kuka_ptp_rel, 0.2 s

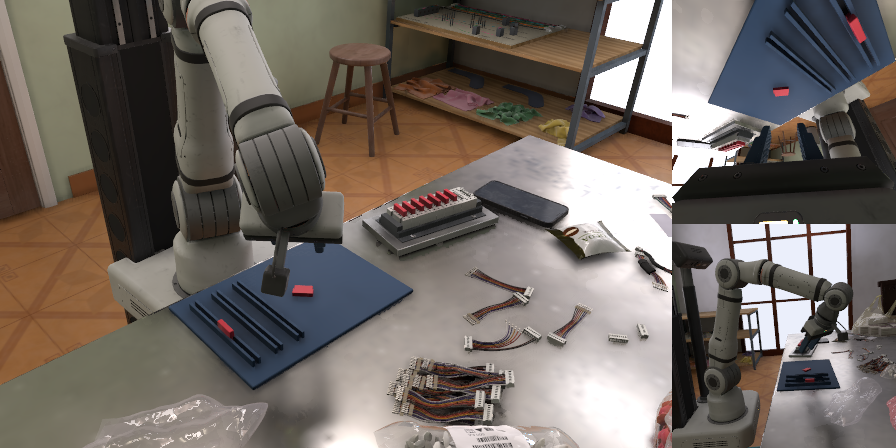R joints 25 11 101 16 105 -156, 394 -89 844, -41 48 -77, -76 -65 0, 37. Torso joints 158. Camera 871 -530 1271, -58 62 -52, 72 69 1

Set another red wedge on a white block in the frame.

PTP_REL {A1 0.22, A2 1.66, A3 1.79, A4 0.47, A5 -1.45, A6 -0.38}
